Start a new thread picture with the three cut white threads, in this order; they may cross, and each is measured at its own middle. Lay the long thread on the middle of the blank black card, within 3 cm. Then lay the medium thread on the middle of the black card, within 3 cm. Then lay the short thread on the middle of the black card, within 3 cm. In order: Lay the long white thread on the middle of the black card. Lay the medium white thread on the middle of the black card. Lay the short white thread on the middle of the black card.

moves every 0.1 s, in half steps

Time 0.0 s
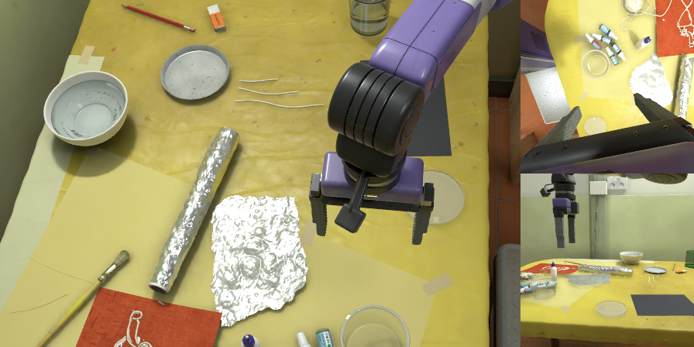C559 R514713352500600500401500515110e568655418

R503498499500500500460
R500508507502494501460
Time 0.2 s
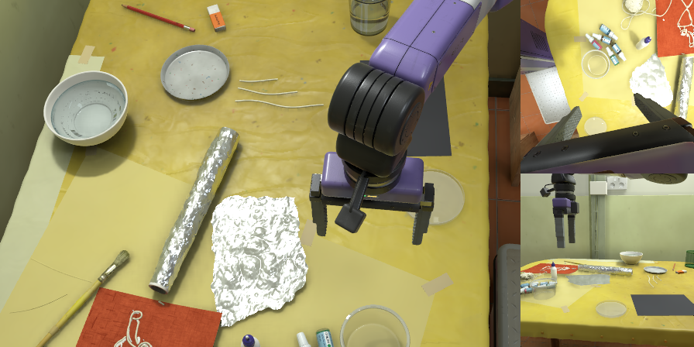C559 R514713352500600500401500515106e568655418

R496524518504484500460
R490544531507474500460
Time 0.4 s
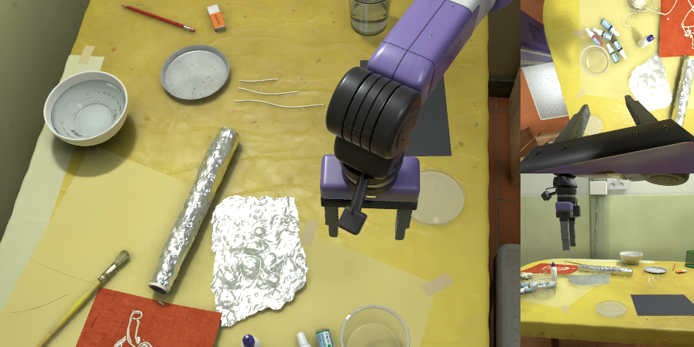C559 R513717355500600502400500507063e568656419

R486562545507470500460
R482572559509468501460
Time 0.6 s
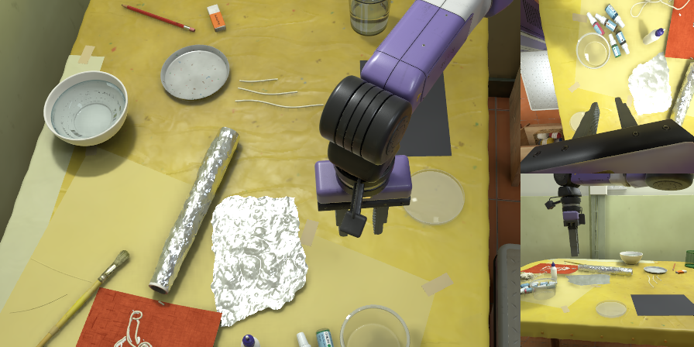C559 R512722359500600504400500498034e568659420

R479572569511466502479
R477564575511462502500
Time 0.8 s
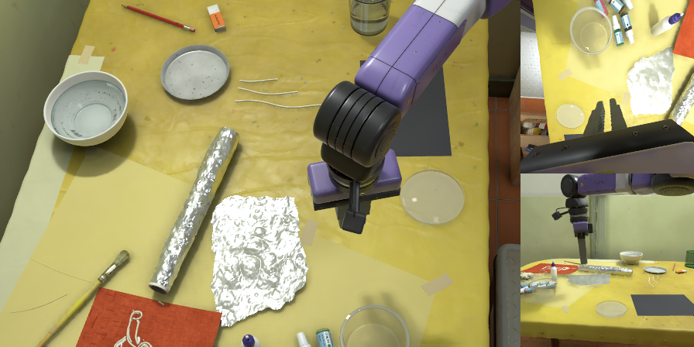C559 R509733369498600509402500481013e569662423

R473552582512460503500
R470542590511460505500
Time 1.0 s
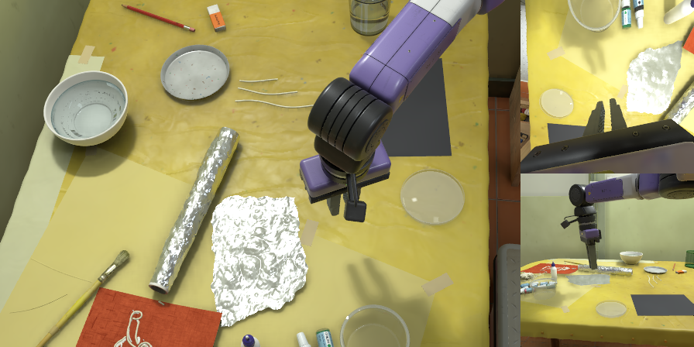C559 R506738378495599513406500466013e570664427

R468530593511460505500
R466520597510458506500
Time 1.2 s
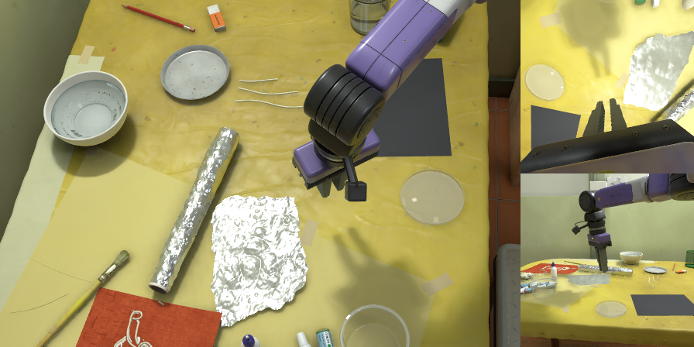C559 R502742389491598516412500452013e571665432

R465512598512458507500
R465508598511458509500e519504556
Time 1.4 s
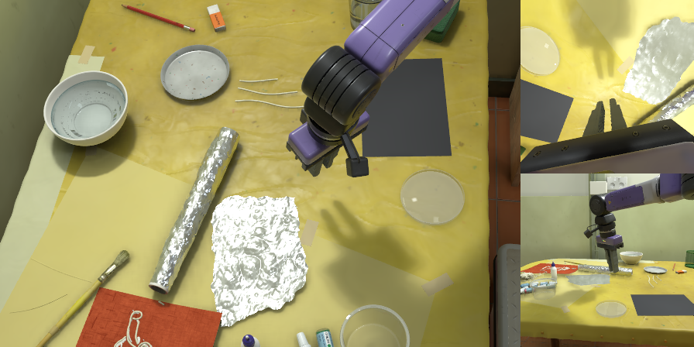C559 R498743400486597519421500439013e573665438

R465506596509458508500
R465506598508460510500
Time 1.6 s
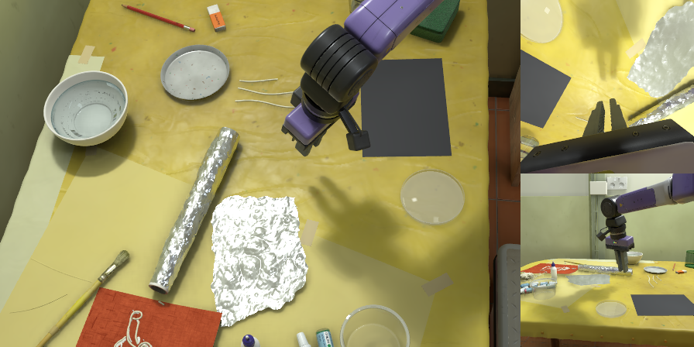C559 R494744410480596519432500427013e576665445

R465506598508462510500
R465508596506464509500
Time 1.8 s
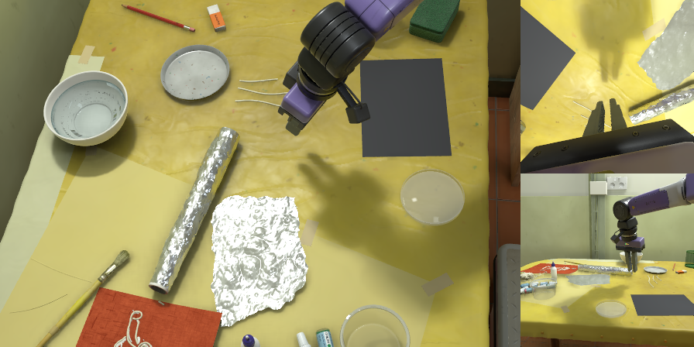C559 R490745421474595518443500418013e579665451

R466510594505466508500
R470516587505468508500
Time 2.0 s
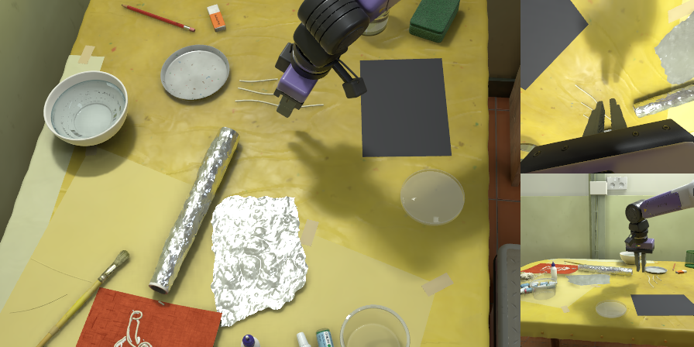C559 R487747429470594516451500413013e581666456

R473524578503470507500
R481530554501476506500
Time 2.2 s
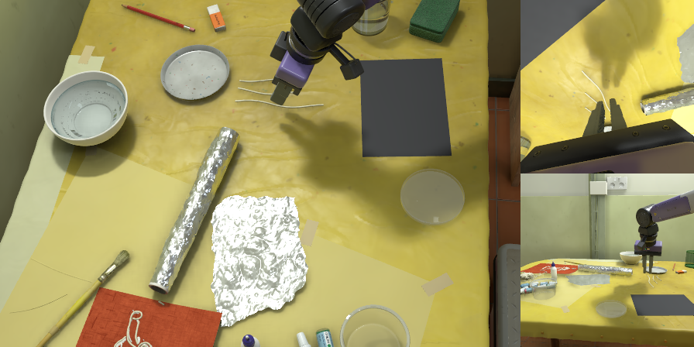C559 R483750438467593514462500408013e584667459

R490534527501484503500
R498526508501490503500
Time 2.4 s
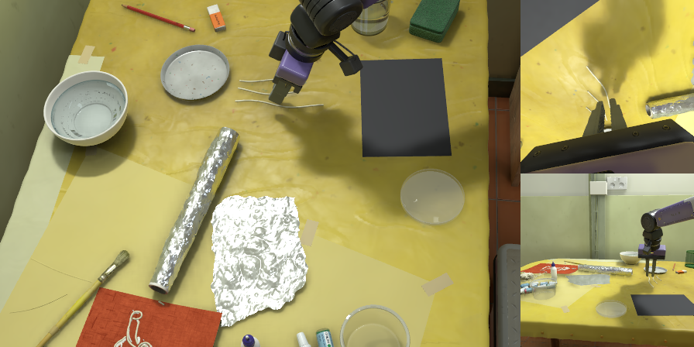C559 R482755442465593511469500405013e585670460

hold
R501498498500500500500
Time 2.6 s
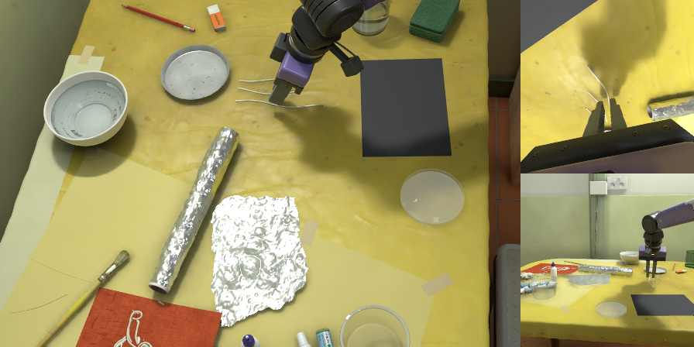C559 R482755442464593511470500405013e585671460

hold
hold
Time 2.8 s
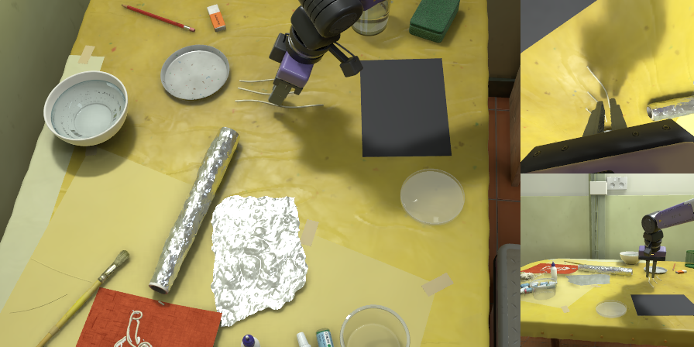C559 R482755442464593511470500405013e585671460

R500498500
R497502498
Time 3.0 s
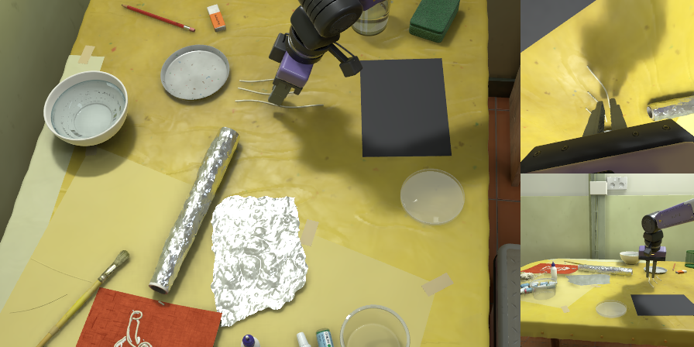C559 R482755442464593511469500405013e585671460

R494504499
R494504499
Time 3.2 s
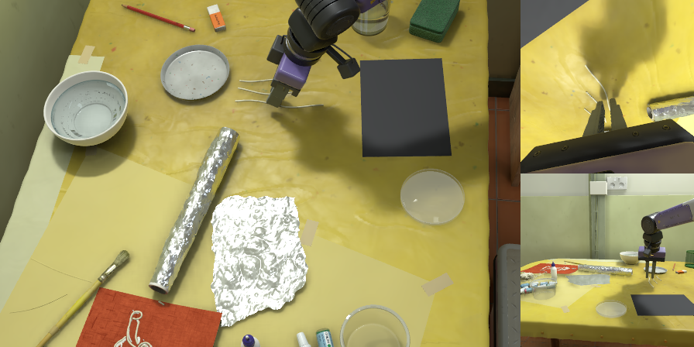C559 R481756442464593511470500405013e584671459

R494504499
R494504499500502500500
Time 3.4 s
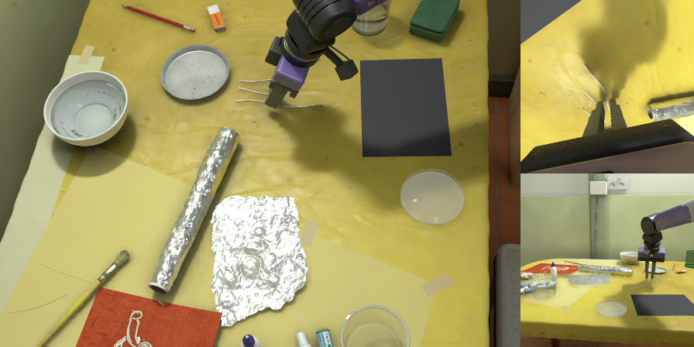C559 R480757442465593511469500405013e584672457

R494506499
R498506499
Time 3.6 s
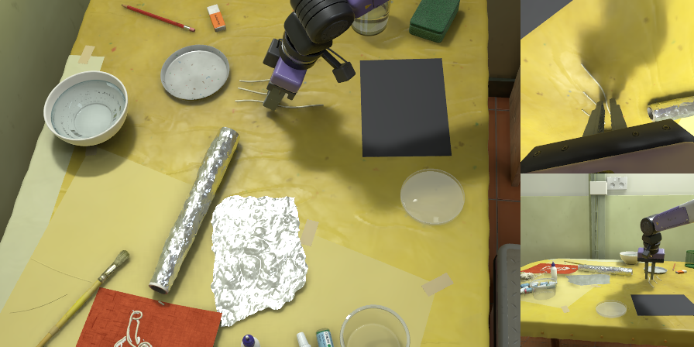C559 R479758442465593511469500405013e583673456

R500508500
R502508501
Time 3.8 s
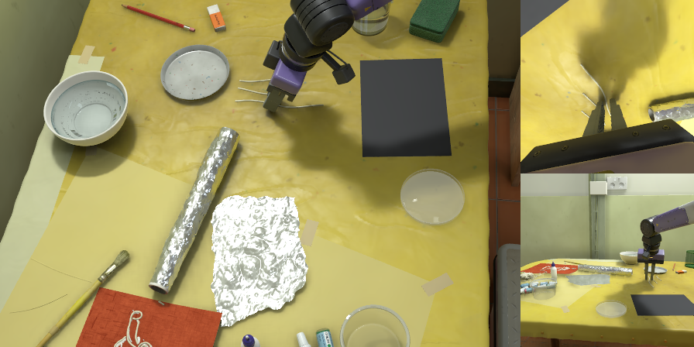C559 R479760442465593511469500405013e583673456

R503508499
R503508499
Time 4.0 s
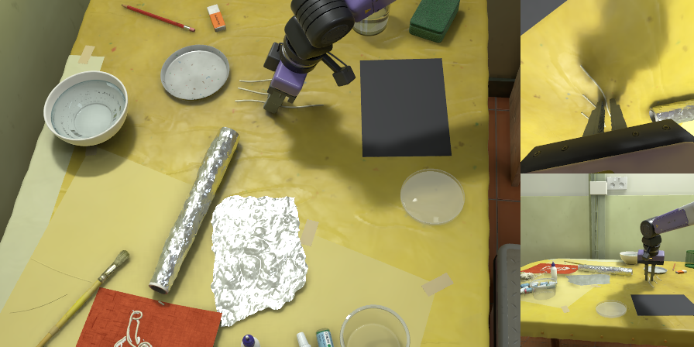C559 R479760442465593512469500405013e583674455

R501508498
R501498498
